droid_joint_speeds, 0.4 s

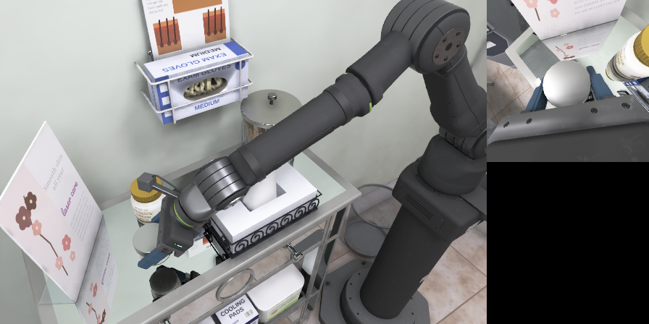R joints -85 50 63 -29 30 -138, 139 789 82, 29 60 -75, 90 -44 0, 67. Camera -286 827 683, 62 -37 -70, -50 -86 1

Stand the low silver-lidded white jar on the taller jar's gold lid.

[0.15, -0.18, -0.09, 0.23, 0.22, -0.29, 0.50]
